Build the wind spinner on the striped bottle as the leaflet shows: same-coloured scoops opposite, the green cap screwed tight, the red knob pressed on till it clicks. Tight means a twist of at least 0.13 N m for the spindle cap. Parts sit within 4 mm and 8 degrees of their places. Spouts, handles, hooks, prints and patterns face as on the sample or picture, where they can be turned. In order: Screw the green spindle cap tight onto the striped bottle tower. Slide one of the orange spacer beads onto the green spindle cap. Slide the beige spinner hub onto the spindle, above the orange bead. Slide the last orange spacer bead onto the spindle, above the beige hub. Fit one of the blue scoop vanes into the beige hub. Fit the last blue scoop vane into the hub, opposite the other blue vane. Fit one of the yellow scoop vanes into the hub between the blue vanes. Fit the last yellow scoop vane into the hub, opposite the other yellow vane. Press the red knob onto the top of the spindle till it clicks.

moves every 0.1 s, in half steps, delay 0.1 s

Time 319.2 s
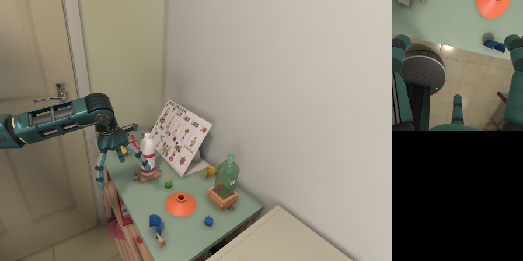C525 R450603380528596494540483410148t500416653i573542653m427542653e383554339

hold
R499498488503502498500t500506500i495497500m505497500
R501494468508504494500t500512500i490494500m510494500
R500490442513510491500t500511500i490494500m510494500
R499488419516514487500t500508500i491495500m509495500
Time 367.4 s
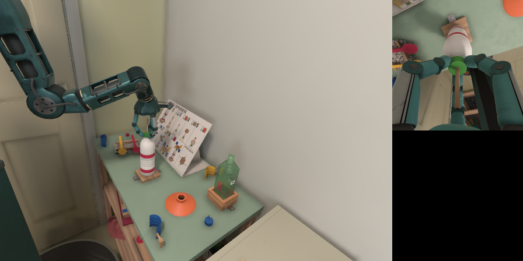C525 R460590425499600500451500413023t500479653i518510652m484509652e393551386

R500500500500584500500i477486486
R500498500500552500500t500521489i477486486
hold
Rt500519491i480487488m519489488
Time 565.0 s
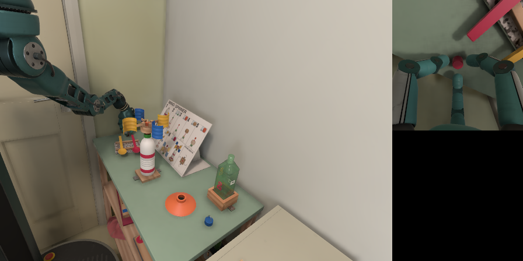C525 R409638512499600499422499437031t500476652i521512652m479512652e395569436

hold
hold
hold
Rt500504500i496498500m504498500
hold
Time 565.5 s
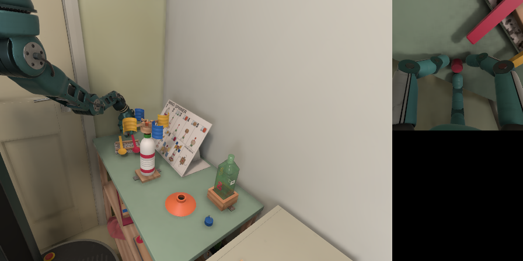C525 R409639512499600499422499437031t500476652i521512652m479512652e395569436

Rt500504500i496498500m504498500
R500500500t500504500i496498500m504498500
Rt500504500i496498500m504498500
Rt500504500i496497500m504497500
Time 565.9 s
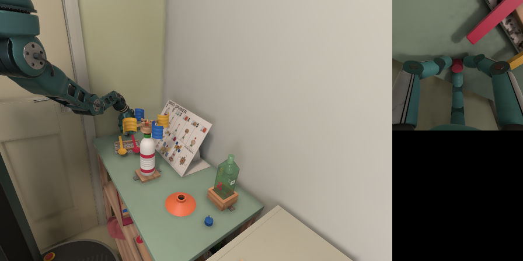C525 R409639512499600499422499437020t500482652i516509653m484509653e395569436

Rt500502500i496497500m501500500
Rt500501500i498499499m502499499
Rt500510495i487493492m514492492
Rt500518490i478487485m524486484
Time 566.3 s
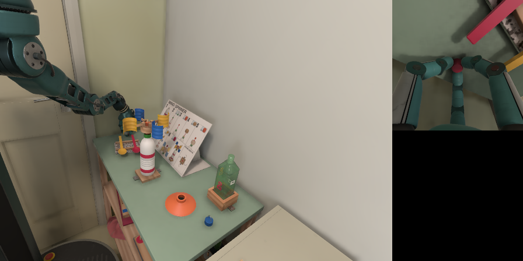C525 R409639512499600499422499437017t500483653i513508653m485508653e395569436

Rt500518490i478487485
Ri479488486
hold
R500494500
R500484500e498488499
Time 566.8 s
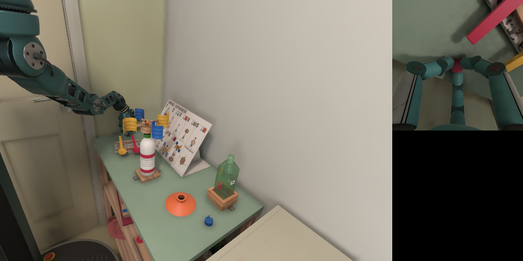C525 R409639512499600499422499437013t500484652i512507652m487508652e395569436

R500472500e500472500
R500462500e500460500
R500452500e499460497
R500450500e499462497
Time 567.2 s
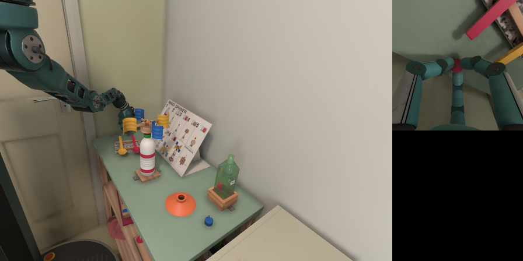C525 R409633512499600499422499437013t500484652i512507652m487508652e395562436

R500454500e499464497
R499462497e499464497
R500462500e499460497
R500460500e500458500
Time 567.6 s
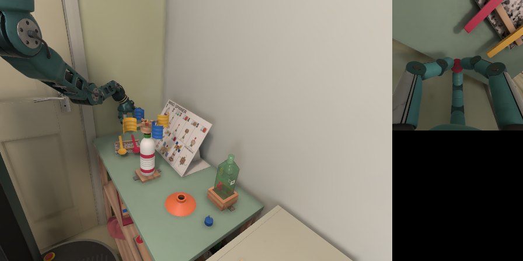C525 R409623512499600499422499437013t500484652i512507652m487508652e395555436

R500458500e500458500
R500460500e500458500
R500462500e500460500
R500462500e500462500
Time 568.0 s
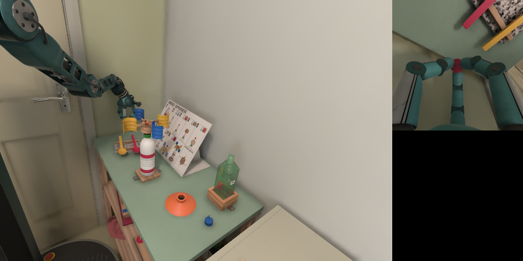C525 R409614512499600499422499437013t500484652i512507652m487508652e395546436

R500462500m521486485e499462497
R500462500m521486485e500462500
R500462500m521486485e500462500
R500460500m521486486e499462497
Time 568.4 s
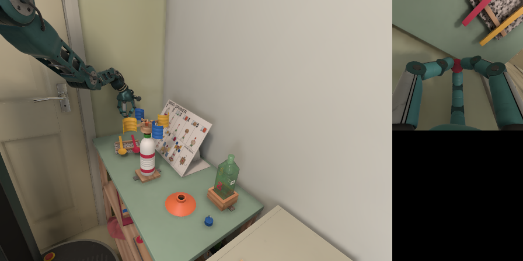C525 R409607512499600499422499437013t500484652i512507652m487507652e395538436

R500460500t500518490m521486486e499462497
R501464498m521486486e500460500
R501462498m521486486e500460500
R500460500m521486486e500460500
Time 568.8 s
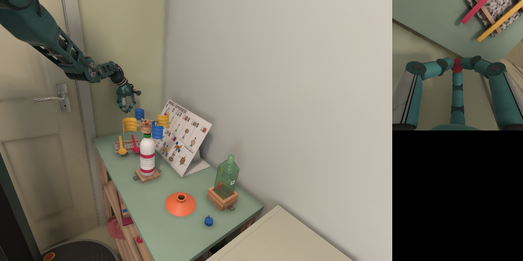C525 R409599512499600499422499437013t500484652i512507652m487507652e395530436

R500460500i480487486m521486486e498460499
R500462500i480487486m521486486e500458500
R500470500i480487486m521486486e499456502
R500480500i480487486m521486486e499466502
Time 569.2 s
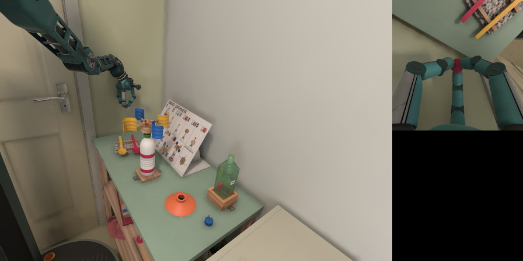C525 R409591512499600499422499437013t500485652i512507652m487507652e395522436

Ri480487486m521486486e500484500
Ri480487486m521486486
Ri480487486m521486486
Ri480487486m521485486
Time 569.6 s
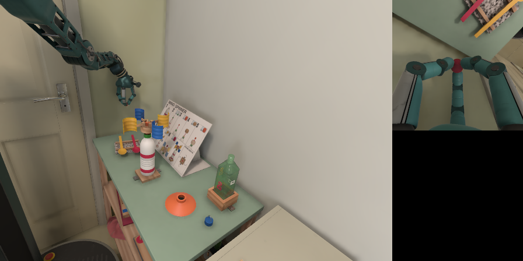C525 R409590512499600499422499437013t500485652i512507652m487507652e395520436

Ri480487486m521485486
R500494500501500498500i480487486m521485486
R503478499504500498500i480487486m521485486
R508462496508502498500i480487486m521485486
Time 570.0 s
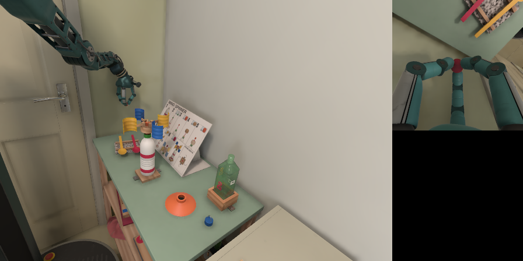C525 R409589512500600500422500437013t500485652i512507652m487508652e394521435

R518456481517504497500i480487486m521485485
R528460466525506495500t500520489i477485484m523483483
R534462446531510494500t500523487i474484481m526482480
R540462431533512494500t500525485i472482478m529480477
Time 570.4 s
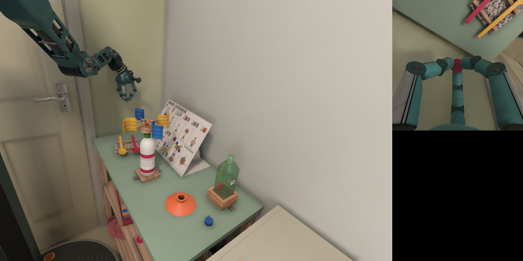C525 R413580508503599514421511440013t500485652i512507652m487507652e396535421

R547462416532512493500i472483478m529480477
R549462410527512492500i472483478m529480477
R550464408522512493500i472483478m528481477
R552468410516512494500i472483478m528481477
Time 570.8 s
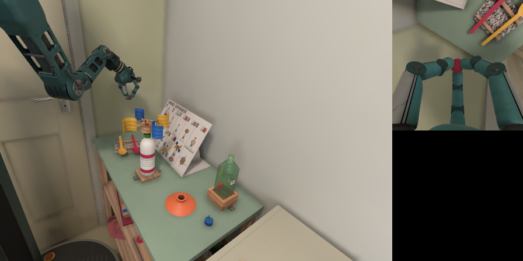C525 R422572492510593534417526451013t500485652i512507651m487507652e397547399

R552470410511512495500i472482478m528480477
R552470410505512496500i472482478m528480477
R552472410502514497500i472482478m528480477
R551472411498514499500t500525484i472482478m528480477
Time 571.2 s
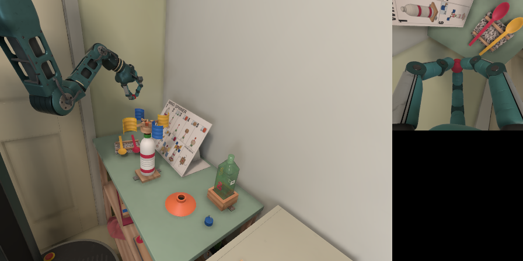C525 R433565473516590540414532461013t500485652i512507651m487507652e397551385

R549474410493514500500i472482478m528480477
R549474410489514502500i472482478m528480477
R549476410487514505500i472482478m528480477
R552480410483514508500i472482478m528480477
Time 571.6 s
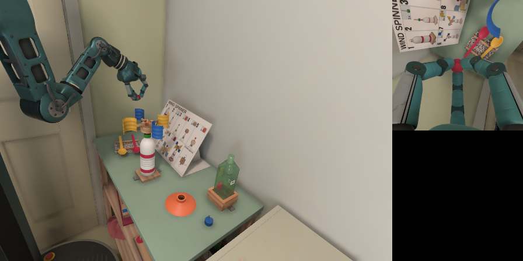C525 R444560454518592534410530468013t500485651i512507651m487507652e398552379

R552484412476514510500t500524485i472482478m528480477
R552488417471512514500i472482478m528480477
R549494424469510517500i472482478m528480477
R542504434469510520500i472482478m528480477
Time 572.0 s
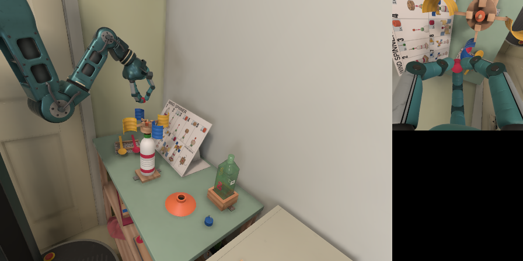C525 R455557433511598514405514473013t500485651i512507651m487507652e405551384

R533524448475508519500i472482478m528480477
R524542461481504514500t500522487i475484481m525481480
R510548478488502507500t500518490i481487487m519484486
R503542492i481487487m519484486
